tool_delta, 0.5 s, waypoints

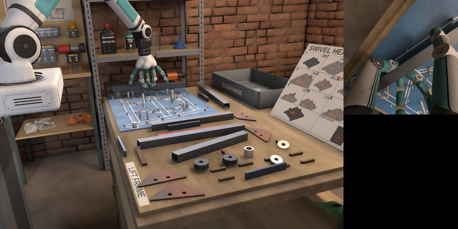R -124 324 1366, 5 100 8, 12 7 -99, 21, tips 0 -21 145, 90 -29 145, 11 14 145, -11 14 144, -89 -29 145. Base. Camera 394, -1 33 94, 100 4 0

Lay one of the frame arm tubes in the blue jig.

R498503528500500500485t500528481i500500500m503477488r496478490l500500500 B499500500
